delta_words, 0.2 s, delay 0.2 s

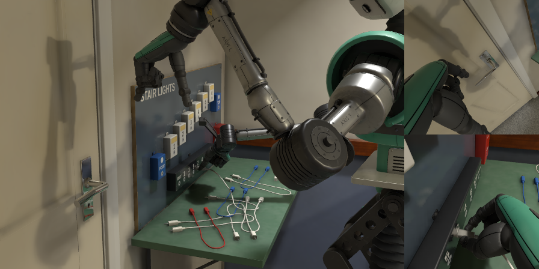R 8 507 1652, -55 80 23, 38 0 92, 2, tips 18 35 125, 19 58 126, 6 46 62, -10 43 56, -22 42 51. L -79 146 930, 0 100 0, 86 0 -50, 72, tips 15 12 123, 15 -106 124, 6 -44 74, -10 -40 66, -21 -39 60. Base. Camera 1389, 0 23 97, 100 -1 0

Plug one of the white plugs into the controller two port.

R right 12 up 19 near 1 tipaway 0 open 5t499495499i497505499m500500501r500500501l500500500 L right 0 close 1t500500500i500500500m500500500r500500500l501501501 B500500500
